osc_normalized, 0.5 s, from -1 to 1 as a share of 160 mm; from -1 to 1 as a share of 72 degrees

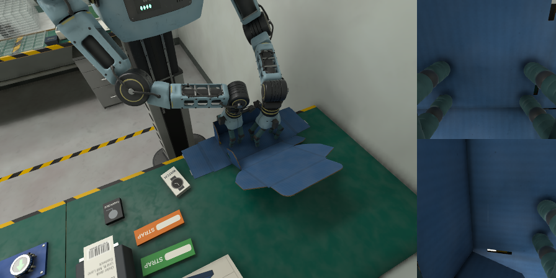R 323 95 26, -17 2 -99, 97 -14 -17, 94, tips 19 -55 131, 19 55 131, -19 55 131, -19 -56 131. L 424 197 19, 8 -2 -100, 18 98 0, 68, tips 19 42 131, 19 -42 131, -19 -43 131, -19 43 131. Base. Camera 724 -239 659, -53 31 -79, 56 83 -5

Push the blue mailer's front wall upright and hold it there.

[-0.006, -0.002, -0.017, 0.000, 0.000, 0.000, -0.72, 0.000, 0.000, 0.000, 0.000, 0.012, -0.006, 0.000, 0.010, -0.006, 0.000, 0.008, -0.003, 0.000, -0.003, 0.008, 0.000, 0.000, 0.000, 0.06, 0.005, 0.021, -0.002, 0.000, -0.037, 0.003, 0.000, -0.010, 0.000, 0.000, 0.016, 0.000, 0.000, 0.000, 0.000]
